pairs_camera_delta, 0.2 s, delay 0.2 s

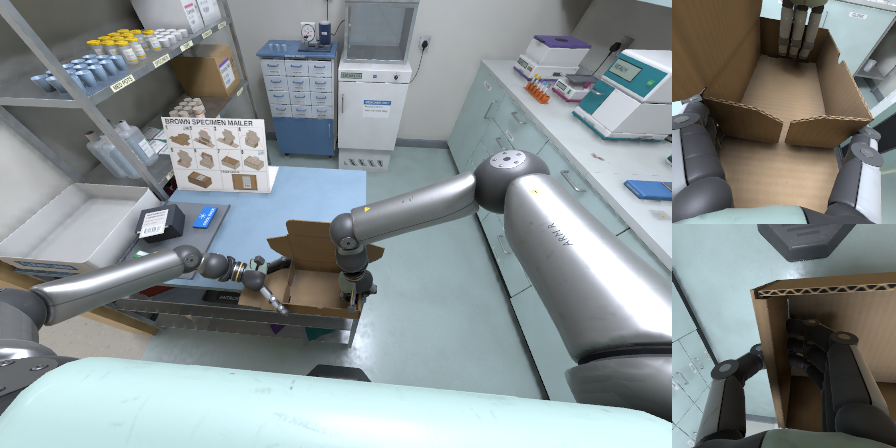R 70 217 694, 15 62 77, -98 2 17, 4, tips 0 -12 142, 23 10 143, 0 10 143, -23 9 143. L -139 190 706, 92 30 26, -6 75 -66, 126, tips 0 87 138, 23 -83 142, 0 -82 143, -23 -81 143. Base. Head 5 52. Camera 1549, 0 -62 -78

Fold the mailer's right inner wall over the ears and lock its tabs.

R: position x=+1 y=+11 z=+12 rotation rx=-0.6 ry=+0.8 rz=-0.7 grip=-4 thumb thumb_x=+0 thumb_y=+22 thumb_z=-12 index index_x=+0 index_y=-10 index_z=-3 middle middle_x=+0 middle_y=-10 middle_z=-3 ring ring_x=+0 ring_y=-11 ring_z=-4 | L: position x=+0 y=+0 z=+1 rotation rx=-0.1 ry=+0.0 rz=+0.0 thumb thumb_x=+0 thumb_y=+0 thumb_z=+0 index index_x=+0 index_y=+2 index_z=+0 middle middle_x=+0 middle_y=+1 middle_z=+1 ring ring_x=+0 ring_y=+2 ring_z=+1 | base forward=+0 left=+0 turn_left=+0.0 | head pan=-0.2 tilt=-0.1
